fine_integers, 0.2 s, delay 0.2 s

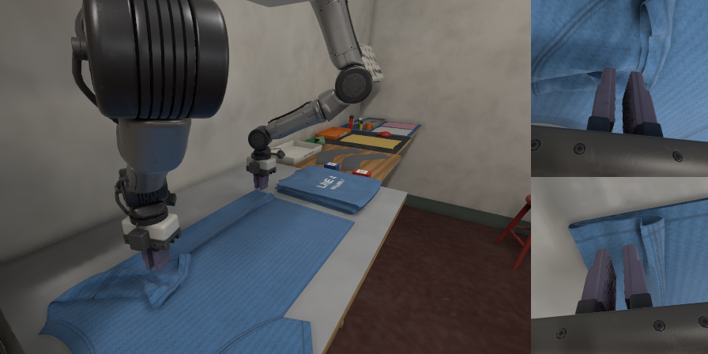R 156 -208 854, 0 0 -100, -100 0 0, 12. L 79 262 863, 0 0 -100, -93 -37 0, 11. Base. Camera -372 499 1232, 54 -75 -37, -81 -58 0
15624,-20755,85388,-22171,22255,25,1188,7916,26171,86335,26003,-17610,-42,1136,0,0,0

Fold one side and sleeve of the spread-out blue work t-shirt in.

15672,-20846,83874,-22339,22421,371,1188,5929,28007,85958,24767,-19298,-33,3736,-1,0,-2
